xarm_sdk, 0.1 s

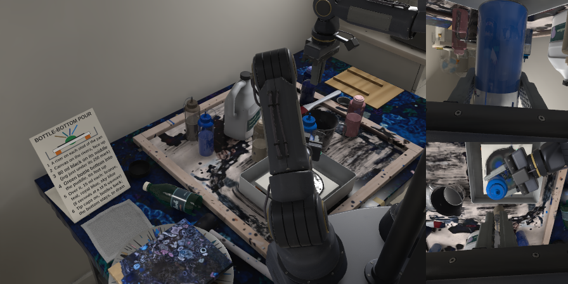R 468 -28 1204, 0 0 -100, -51 86 0, 7. L 477 -33 980, 79 -53 -31, 56 83 0, 56. Base. Camera -463 538 1854, 74 -21 -64, -27 -96 0
right.set_servo_cartesian([468.4, -27.7, 1204.2, 180.0, 0.3, -149.6])
right.set_gripper_position(52)
left.set_servo_cartesian([476.9, -33.2, 979.8, 179.3, 72.0, 145.3])
left.set_gripper_position(433)
base.move(0.0, 0.0, 0.0)

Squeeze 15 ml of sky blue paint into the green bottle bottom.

right.set_servo_cartesian([468.7, -28.0, 1206.4, 180.0, 0.2, -149.6])
right.set_gripper_position(0)
left.set_servo_cartesian([476.9, -33.4, 980.3, 179.2, 72.2, 145.2])
left.set_gripper_position(391)
base.move(0.0, -0.1, 0.0)
